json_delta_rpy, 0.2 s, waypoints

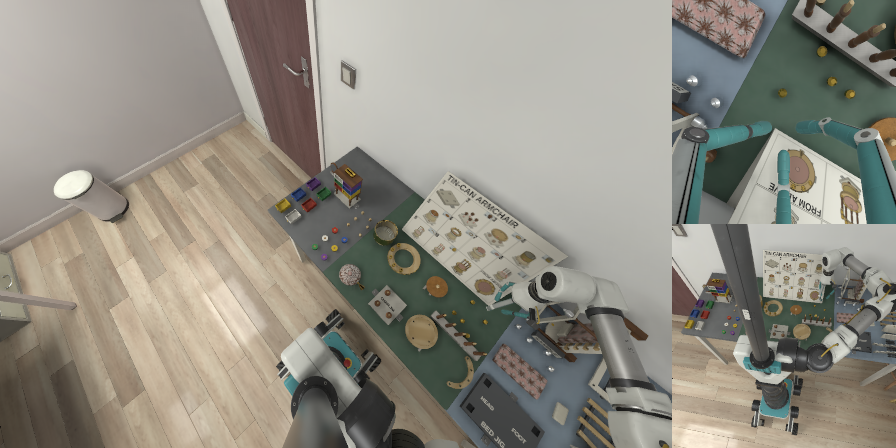R 604 -248 895, -1 -4 -100, -3 100 -4, 34, tips 0 -24 200, 20 11 199, -21 12 200. Base. Camera 110 39 1778, 30 33 -89, 74 -68 -1

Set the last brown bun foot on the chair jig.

{"arm": {"position": {"x": 17.4, "y": -46.8, "z": -14.1}, "rotation": {"roll": 0.4, "pitch": -0.8, "yaw": -14.5}, "index": {"index_x": -0.5, "index_y": -0.1, "index_z": 0.0}, "middle": {"middle_x": -0.1, "middle_y": 0.0, "middle_z": -0.1}}, "base": {"forward": 0.0, "left": -0.1, "turn_left": 0.0}}
